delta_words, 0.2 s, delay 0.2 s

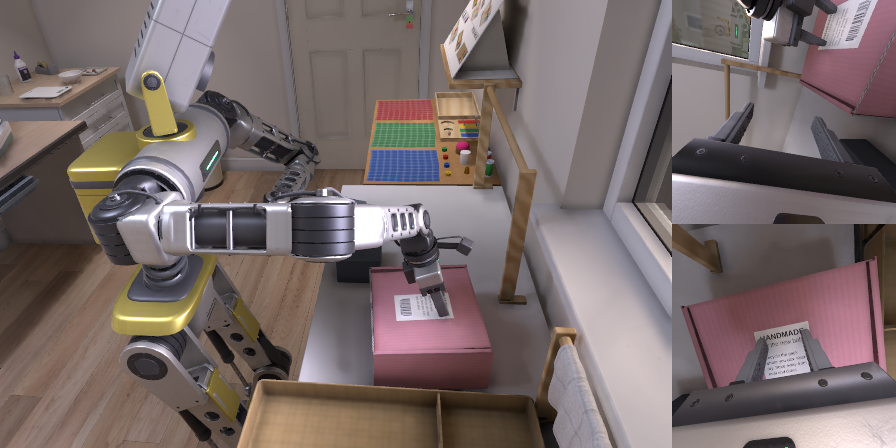R 172 692 746, 32 95 -1, -3 0 -100, 47. L 36 602 899, 97 24 -8, -24 97 2, 81. Base. Camera 810, -3 55 83, 100 6 0

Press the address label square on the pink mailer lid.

R left 21 down 8 tipleft 1 L right 0 tipaway 0 B500500500
